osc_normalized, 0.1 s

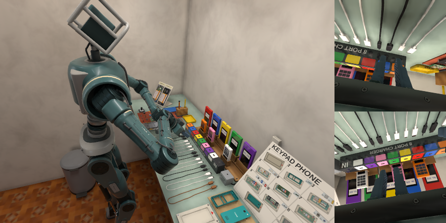R 451 -138 943, 71 -1 -71, 1 100 -1, 16. L 468 14 859, 71 0 -71, 1 100 1, 20. Base. Camera 46 -884 1584, 30 81 -51, 94 -34 3

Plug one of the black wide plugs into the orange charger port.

[0.000, 0.000, 0.000, 0.000, 0.000, 0.000, 0.72, 0.010, -0.004, -0.023, 0.000, 0.000, 0.000, 0.64, 0.000, 0.000, 0.000]
